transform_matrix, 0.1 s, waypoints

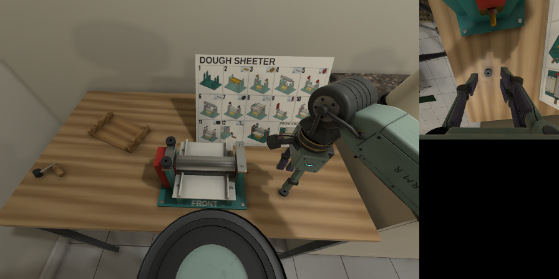R 457 -198 905, -1 1 -100, 99 -16 -1, 46. Base. Head 2 52. Camera 231 2 1340, 62 2 -79, 3 -100 0
matrix: 0.165 0.986 -0.013 0.457 0.986 -0.164 0.007 -0.198 0.005 -0.014 -1.000 0.905; gripper: 0.046
base: 0.000 0.000 0.000
head: 0.027 0.907

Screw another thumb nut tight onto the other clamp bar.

matrix: 0.011 1.000 -0.013 0.450 1.000 -0.011 0.001 -0.216 0.001 -0.013 -1.000 0.863
base: 0.000 0.001 -0.001
